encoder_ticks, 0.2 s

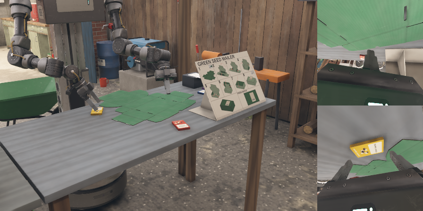R joints 23 17 -39 79 -51 -38 29, 501 -67 45, 25 48 -84, -88 48 1, 110. L joints 24 -7 28 71 -19 -63 -27, 656 278 87, 55 -19 -81, 33 94 0, 0. Torso joints 928. Base. Camera 1937 -593 574, -79 50 -34, 54 84 -2
2305,2237,1609,2952,1469,1613,2379,110,2317,1969,2361,2860,1828,1335,1738,0,928,0,0,2048

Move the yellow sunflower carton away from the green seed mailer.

2307,2224,1591,2904,1506,1615,2345,110,2317,1968,2361,2862,1828,1335,1738,1,928,0,0,2048
